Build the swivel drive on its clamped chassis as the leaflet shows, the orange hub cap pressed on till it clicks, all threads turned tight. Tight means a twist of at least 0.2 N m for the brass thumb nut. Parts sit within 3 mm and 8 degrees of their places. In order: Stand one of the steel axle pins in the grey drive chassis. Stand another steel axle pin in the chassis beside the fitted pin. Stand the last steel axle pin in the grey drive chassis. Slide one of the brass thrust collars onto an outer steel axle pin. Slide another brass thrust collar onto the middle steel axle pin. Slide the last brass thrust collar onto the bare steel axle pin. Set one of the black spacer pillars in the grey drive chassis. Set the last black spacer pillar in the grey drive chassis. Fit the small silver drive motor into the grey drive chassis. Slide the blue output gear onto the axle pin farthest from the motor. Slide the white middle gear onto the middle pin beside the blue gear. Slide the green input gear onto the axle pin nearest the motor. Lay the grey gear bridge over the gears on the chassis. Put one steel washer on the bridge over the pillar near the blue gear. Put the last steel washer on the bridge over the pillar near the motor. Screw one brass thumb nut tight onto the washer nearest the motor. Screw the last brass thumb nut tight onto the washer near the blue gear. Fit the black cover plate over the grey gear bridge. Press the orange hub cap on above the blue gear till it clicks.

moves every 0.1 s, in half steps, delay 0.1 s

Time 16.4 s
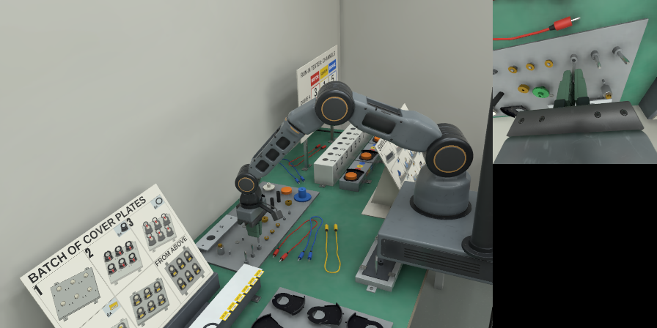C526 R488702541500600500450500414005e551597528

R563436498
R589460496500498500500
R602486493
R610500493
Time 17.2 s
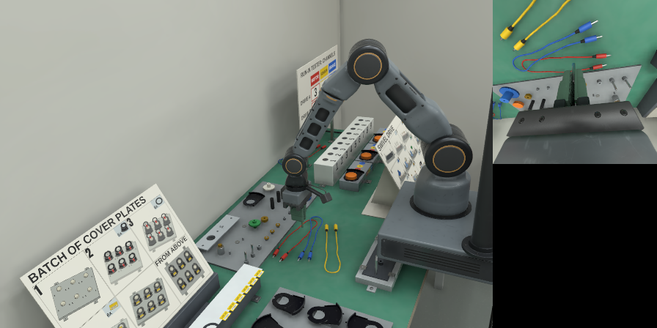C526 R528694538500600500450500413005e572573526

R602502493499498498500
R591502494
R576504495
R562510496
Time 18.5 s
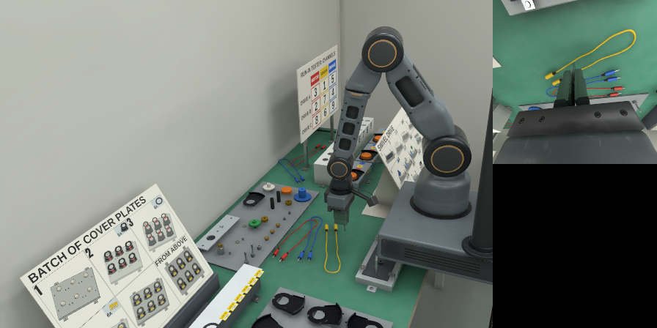C526 R554699535500600500451500413005e579568527

B476500498
B460500497
B450500496
B446500495
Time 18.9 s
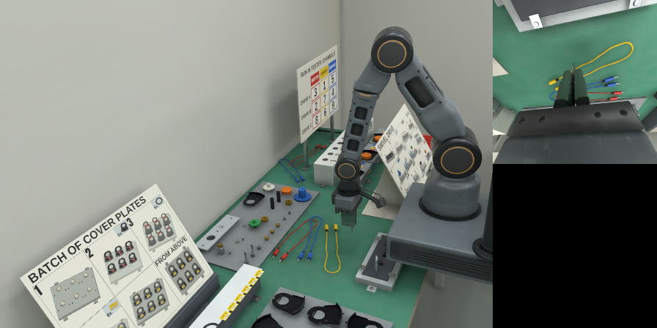C526 R564699530501600499451500413005e592568520

B450500495
B459500496
B473500497
hold
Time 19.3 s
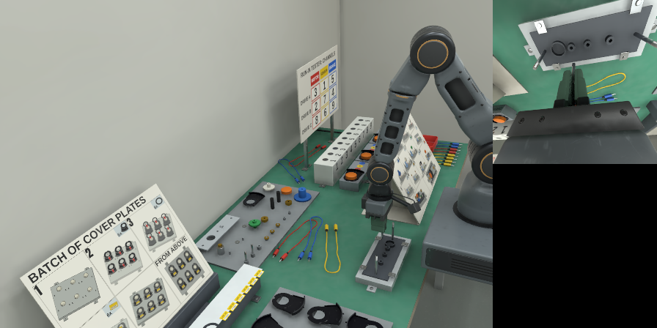C526 R582699521500600500450500414005e607568512

hold
hold
hold
hold
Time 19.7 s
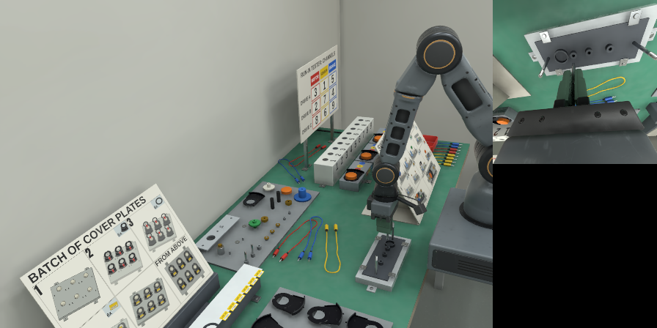C526 R583699521500600499449500414005e608568512

hold
hold
hold
hold
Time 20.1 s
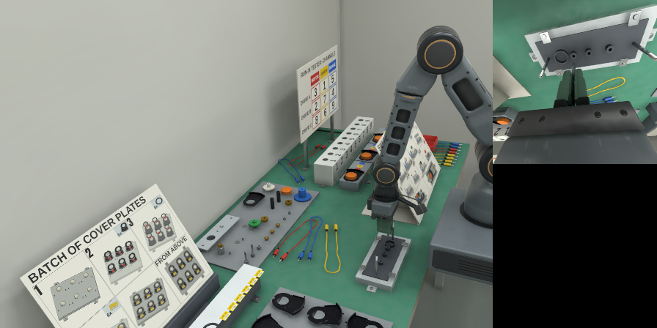C526 R583699520500600499449500414005e608568512

hold
hold
R500514500
R500528500
R498532501
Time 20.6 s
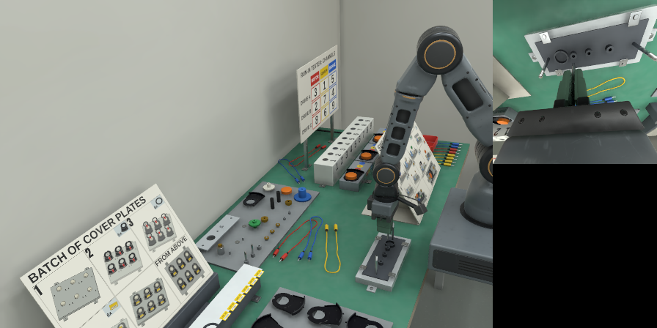C526 R583701520500600499450500414005e605570513

R501526502
R501520502
R500516500
R499514498
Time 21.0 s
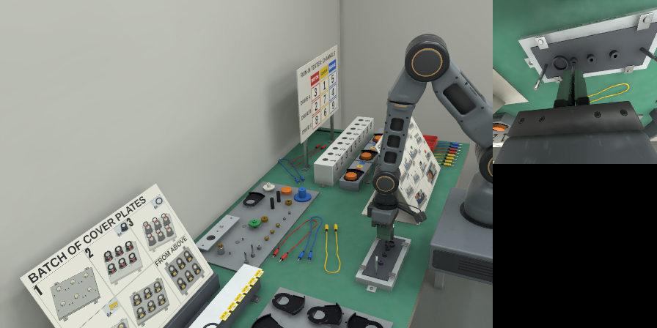C526 R583706521500600499450500414005e600574514

R500516500
R500512500
hold
R500502500
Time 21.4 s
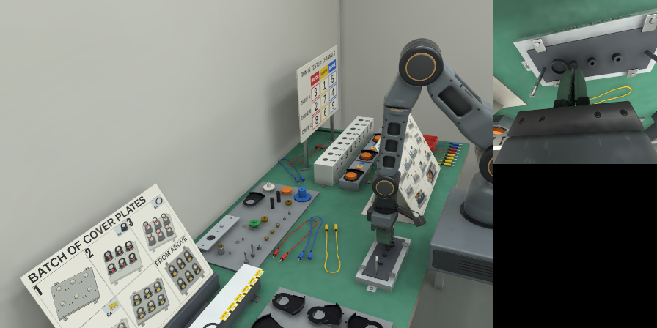C526 R583708521500600499449500414005e598575515

hold
R500502500500500500510
R500502500500500500508
hold
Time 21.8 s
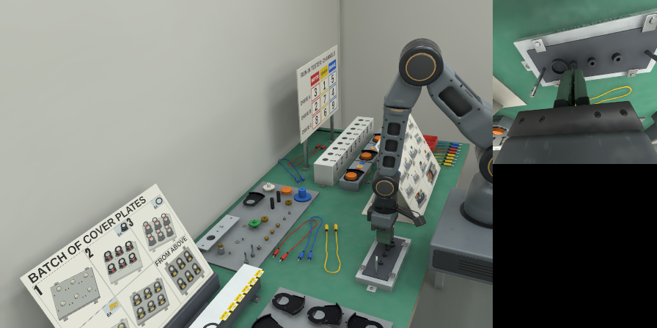C526 R583708521501600499449500414006e598575515

hold
hold
hold
hold
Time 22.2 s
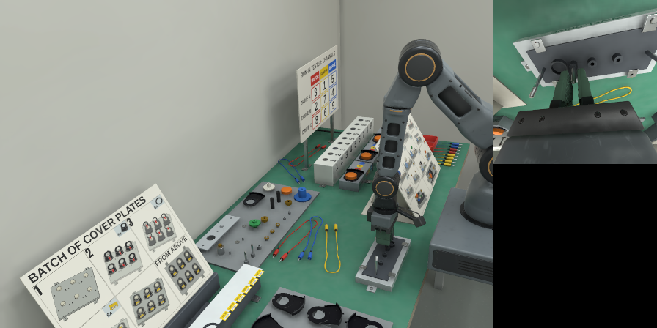C526 R583709521501600499449500414013e598576515

hold
R500486500
R498470501
R490452500
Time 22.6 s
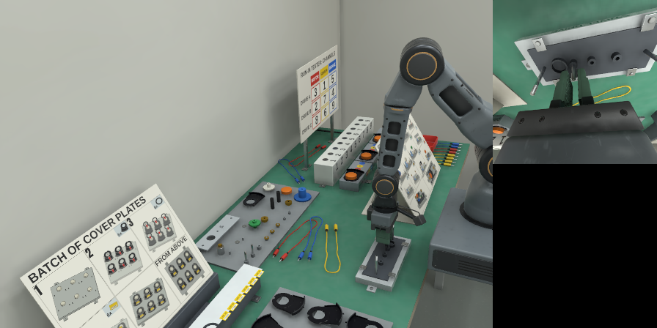C526 R583706521500600499450500414013e601573514

R477442500500500500508
R448450502
R421468503
R401488503
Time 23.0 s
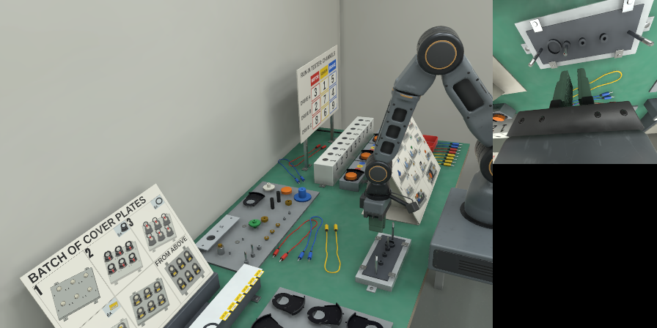C526 R572696521500600500450500414020e606569511

R397502504
R397506504
R397506504501500502500
R396506503
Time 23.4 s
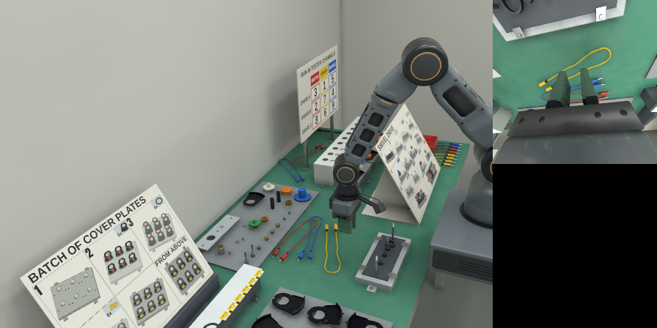C526 R550696523501600500450500414021e596576511

R396508503
R396508503
R397506504
R397506504
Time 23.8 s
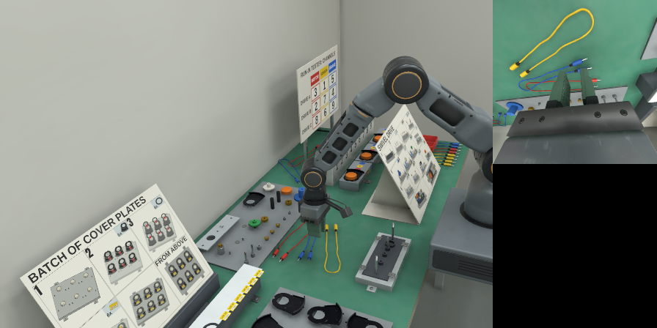C526 R528698524501600500450501414021e586587511

R396506503
R398506503
R404506504
R416506502
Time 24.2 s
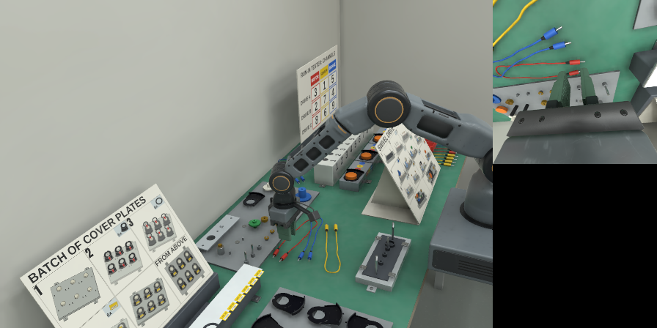C526 R507699525501600500449501414021e576603511

R428508503
R446518502
R464528503
R478528502
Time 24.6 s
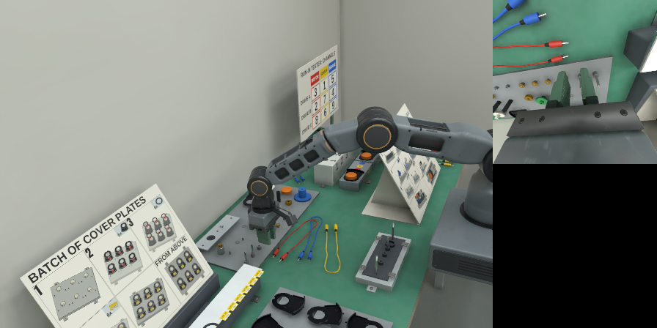C526 R495703525501600500449501414021e571618511

R491522502
R498512501
hold
R500500500
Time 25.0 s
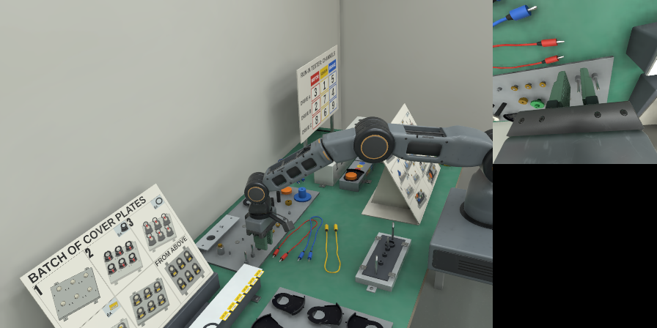C526 R494706526500600501449501414021e570621511

hold
B501500500
B510500500
B523500500
B534500500
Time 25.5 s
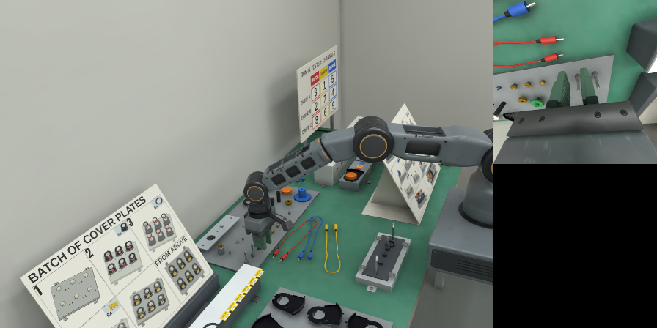C526 R491705528500600501449501414021e566621514

B534500500
B523500500
hold
hold
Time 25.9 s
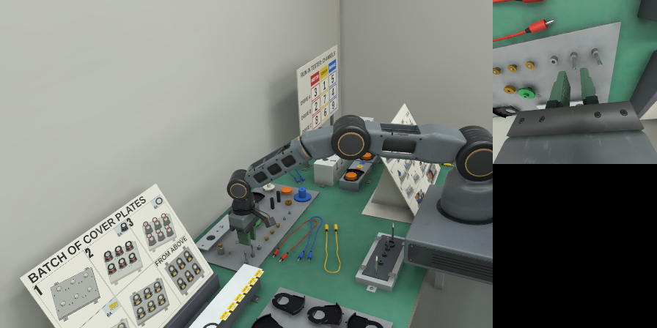C526 R482706533500600500449501414021e558621519

hold
hold
hold
hold
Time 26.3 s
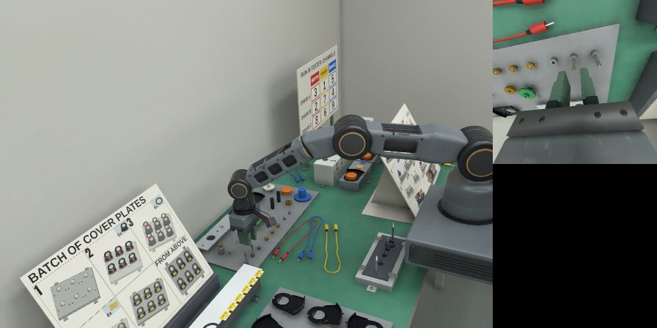C526 R482706533500600501449501414021e558621519

hold
hold
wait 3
R500514500
R502530499
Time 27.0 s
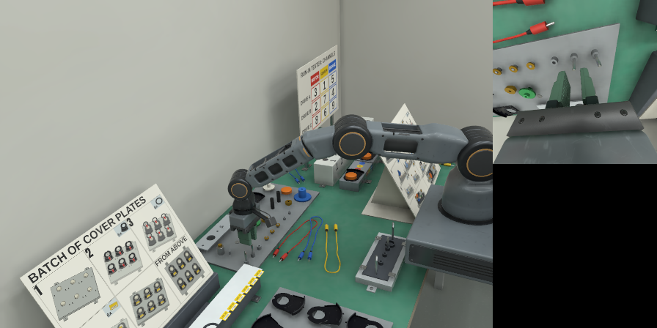C526 R482706533500600501449501414021e558622519

R502534499
R499526498
hold
R500504500
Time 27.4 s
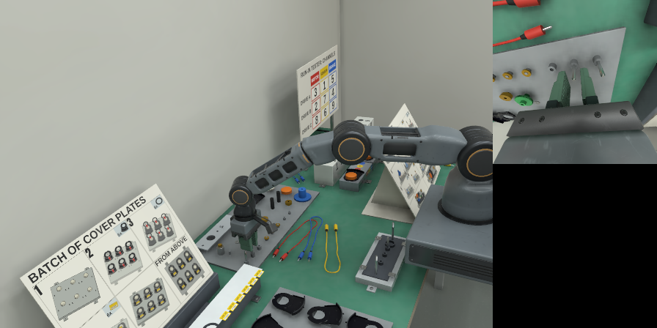C526 R482712533500600501449501414021e557626519

hold
R501500502500500500479
hold
R500500500
hold
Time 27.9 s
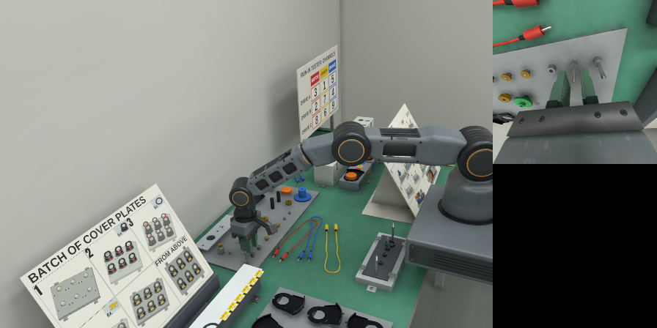C526 R482712533500600501449501414019e557626519

hold
hold
hold
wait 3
R500486500
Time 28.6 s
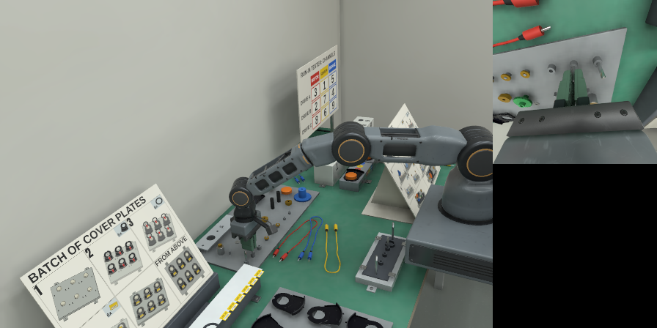C526 R482712533500600501449501414005e557626519

R500470500
R502448499
R507432499
R530426497
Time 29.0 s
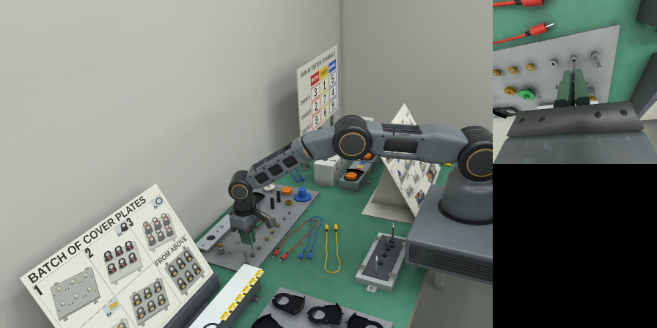C526 R483702533500600501449500414005e559618518

R561434493
R585460489
R600486488
R606502486
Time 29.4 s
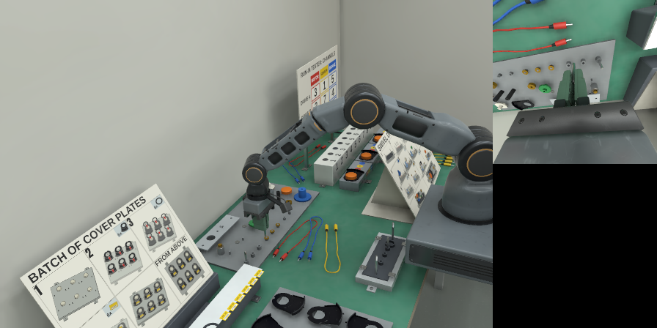C526 R499694530500600501449500414005e568596517

R607506487
R609506486
R609506486
R606506486
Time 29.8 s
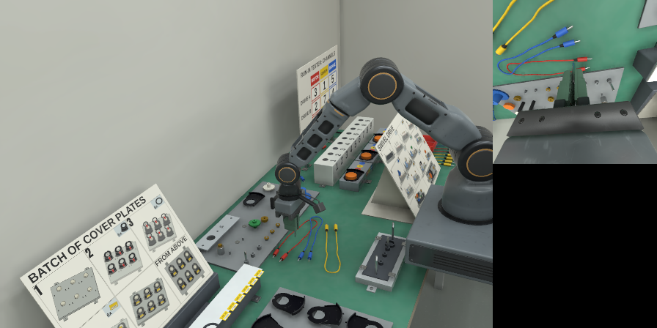C526 R522695527500600500449500414005e578582516

R606506486
R607506487
R609504486
R604504487
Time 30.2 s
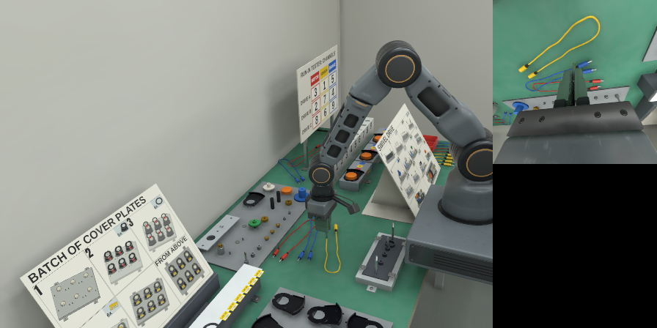C526 R544696524500600500449500414005e587573515

R600506488
R587504491
R577504491
R559510492
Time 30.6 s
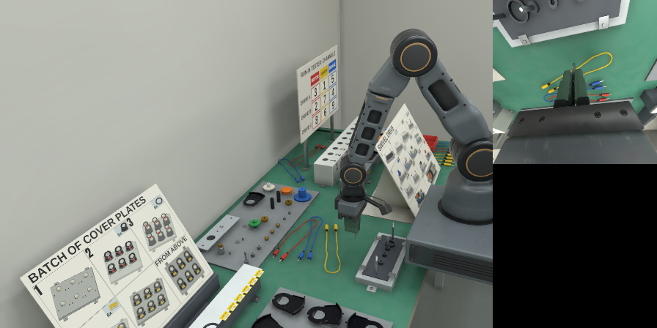C526 R563697521500600500450500414005e594568514

R543518494
R523522497
R510520500
R500512500
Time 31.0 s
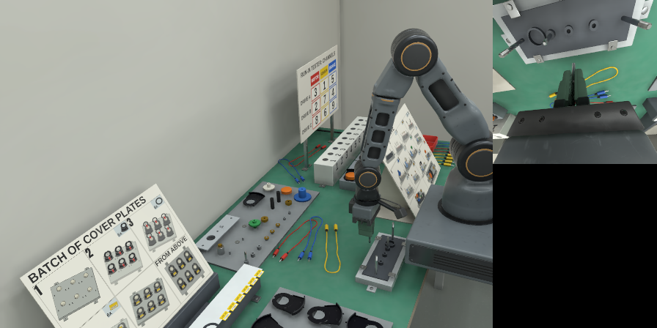C526 R569701520500600500450500414005e593569514

hold
hold
hold
B496500500
B484500500
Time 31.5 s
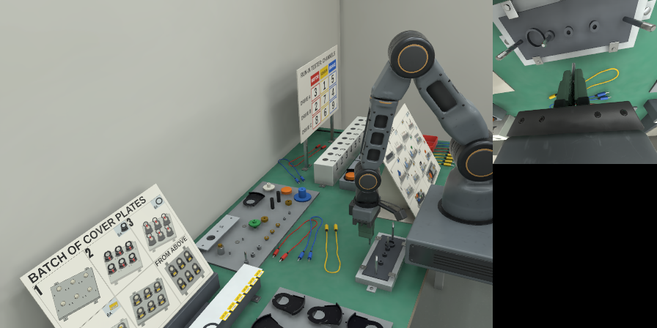C526 R569701520500600500450500414005e592570514

B472500500
R506498498 B469500500
B479500500
hold
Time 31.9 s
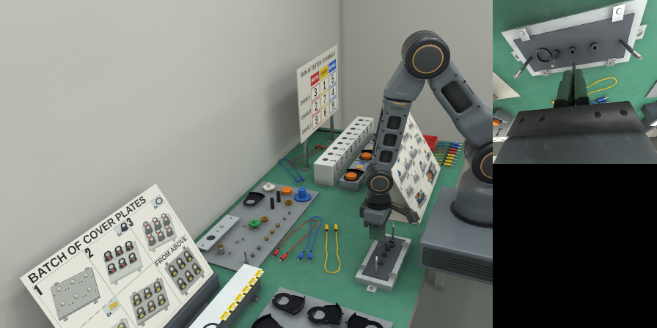C526 R579701514500600500450500414005e602570509

hold
hold
hold
hold
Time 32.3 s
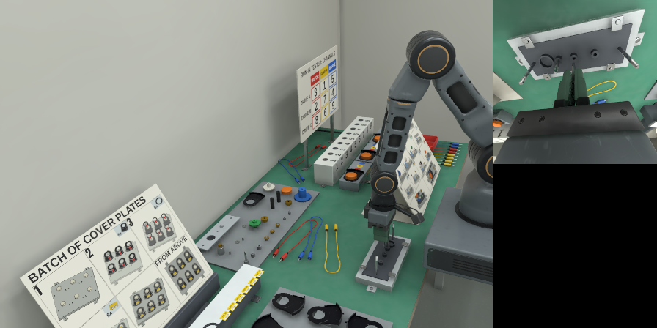C526 R579701514500600500450500414005e602570509

hold
hold
hold
hold
hold
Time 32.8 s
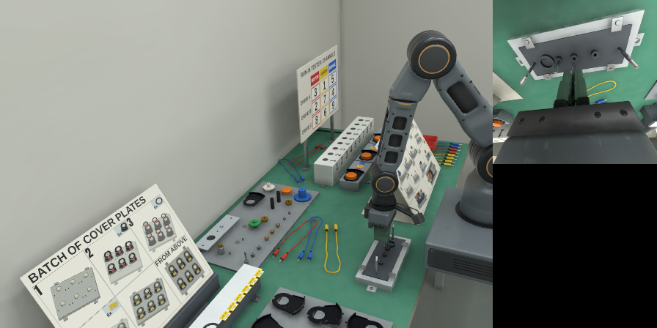C526 R579701514500600500450500414005e602570509

hold
R500514500
R500528500
R500526500
R500518500
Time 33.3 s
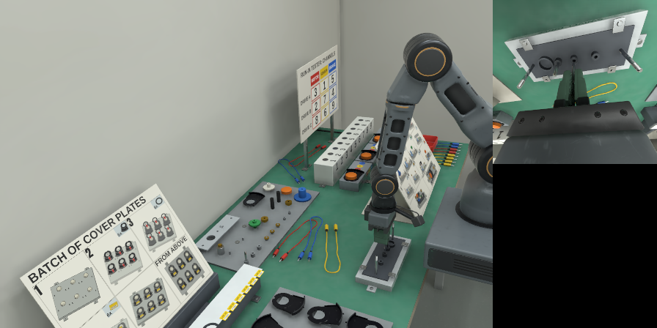C526 R579705514500600500449500414005e597573510

R502516499
R500518500
hold
hold
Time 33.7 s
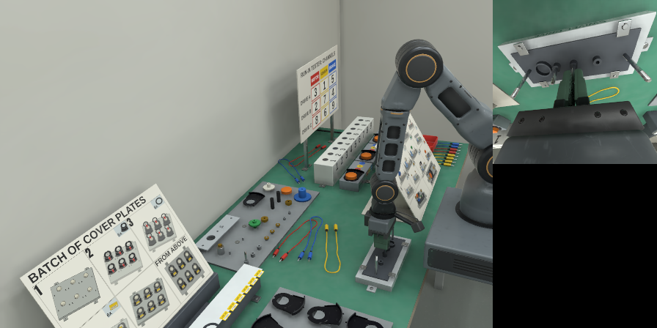C526 R579708514500600500450500414005e595575510

hold
R500502500500500500510
R500502500500500500508
hold
hold
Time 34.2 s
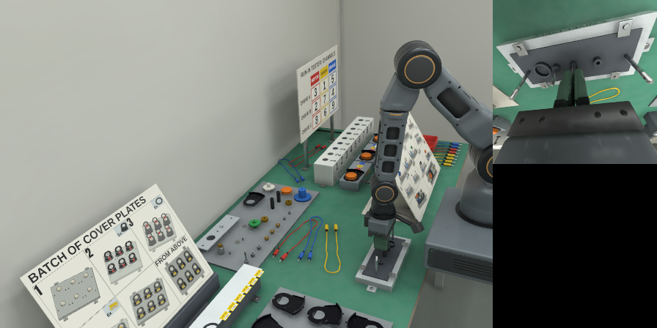C526 R579708514500600500449500414012e594575510

hold
hold
hold
hold
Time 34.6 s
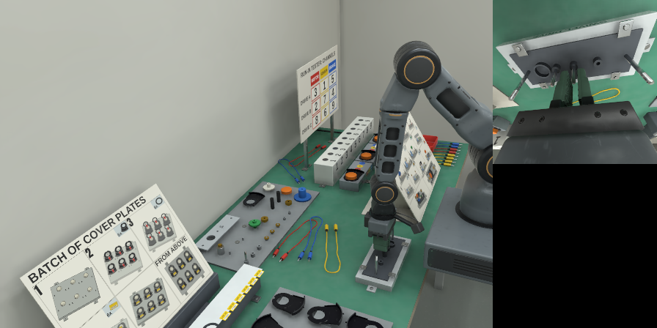C526 R579709514500600500450500414013e594575510

R500486500
R500470500
R493452501
R477442500500500500508
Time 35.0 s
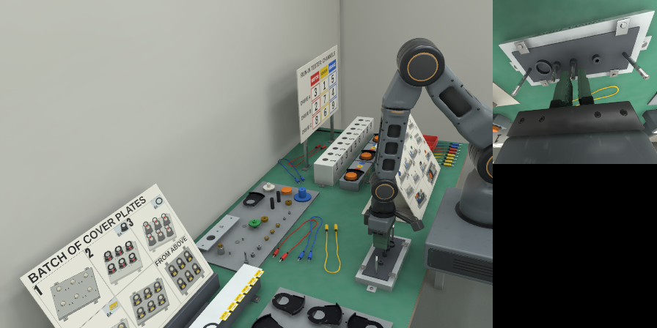C526 R579704514500600500450500414013e600571509

R447450501
R419468500
R402488501
R396500500
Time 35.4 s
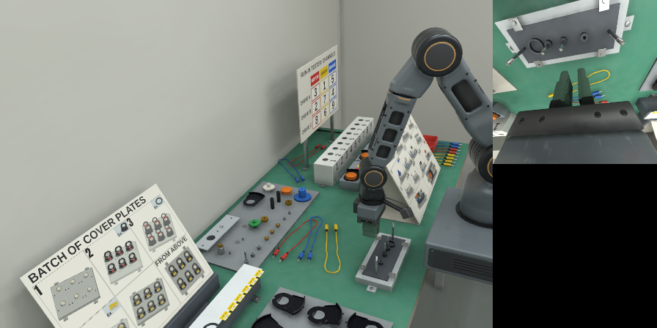C526 R566695514500600500449500414021e601570507

R399506500
R399508500
R394508501
R396506500
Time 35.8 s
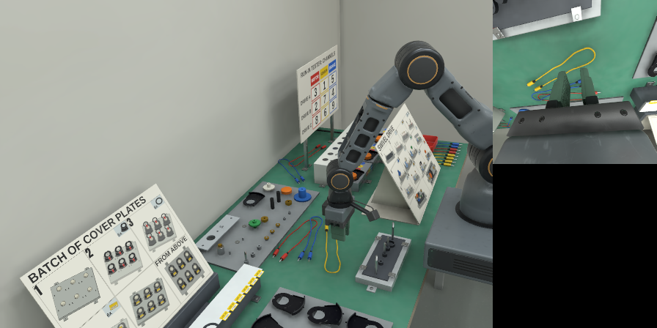C526 R544696515500600500449501414021e590579507

R396506500
R396506500
R396506500
R396506500
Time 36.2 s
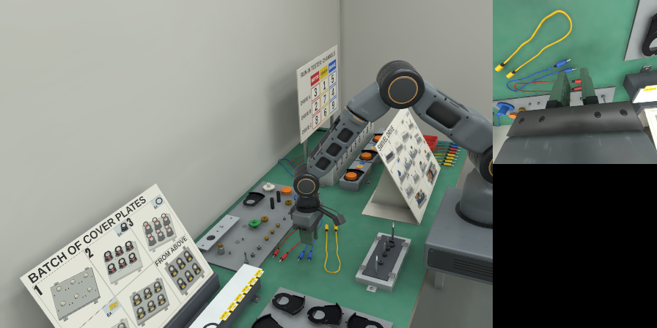C526 R522698515501600500449501414021e580590507

R399506500
R404506501
R416506503
R427508501
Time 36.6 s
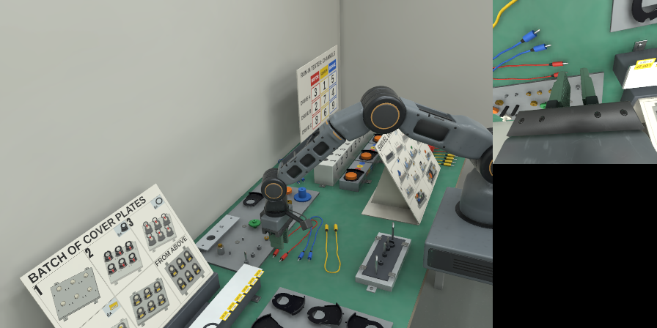C526 R501699516501600501449501414021e571607507

R444518500
R463528501
R480528500
R493522501
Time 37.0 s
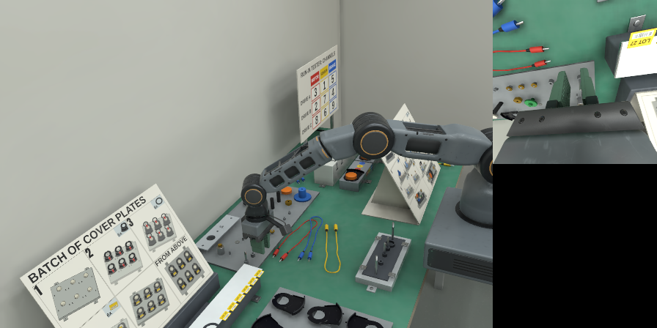C526 R491704516501600501449501414021e567620507

R498512501
hold
hold
R500500500
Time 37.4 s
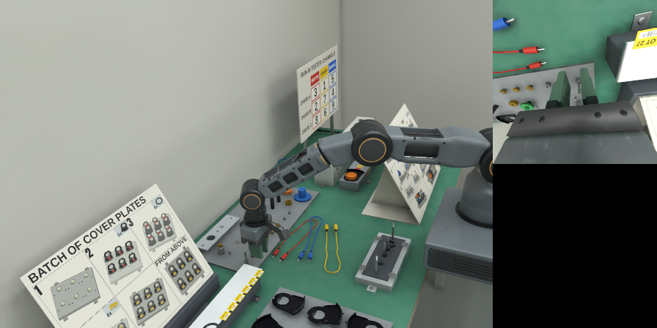C526 R490706516500600501449501414021e567621507

B501500500
B510500500
B524500500
B535500499
B537500499
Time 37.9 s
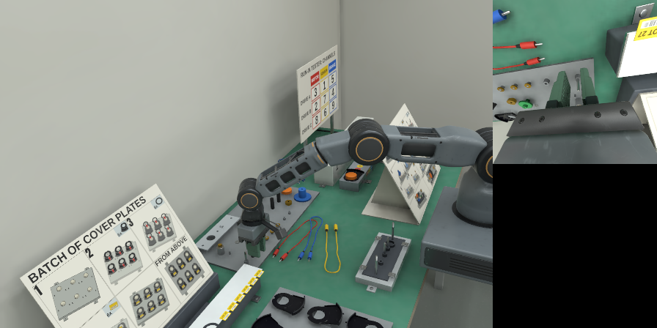C526 R485706519500600501449501414021e560621512

B527500499
hold
hold
hold
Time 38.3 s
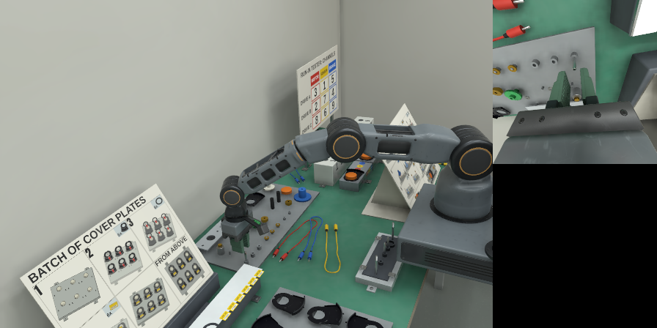C526 R477706525500600501449501414021e554622516

hold
hold
hold
hold
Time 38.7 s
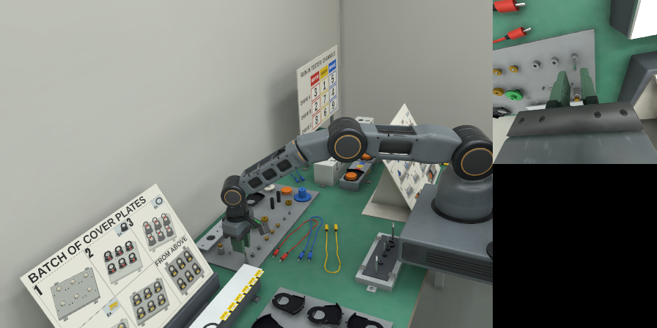C526 R477706525500600501449501414021e554621516

hold
hold
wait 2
R500514500
R500528497
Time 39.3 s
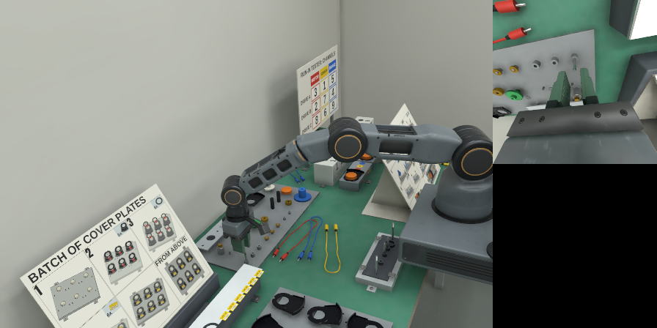C526 R477706525500600501449501414021e554622516

R500534497
R499526498
R500514500
hold
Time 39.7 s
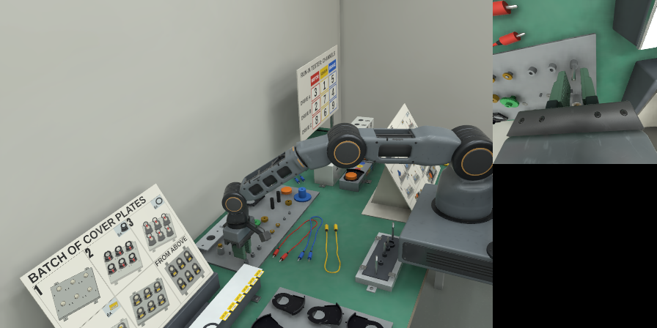C526 R477712524500600501449501414021e553626515

hold
R500500500500500500479
hold
hold
hold
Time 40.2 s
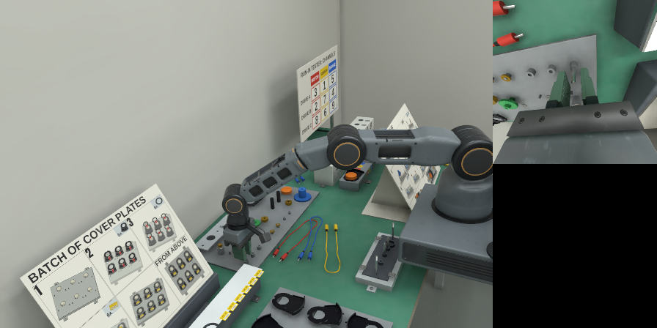C526 R477712524500600501449501414012e553627515

hold
hold
hold
hold
R500486500
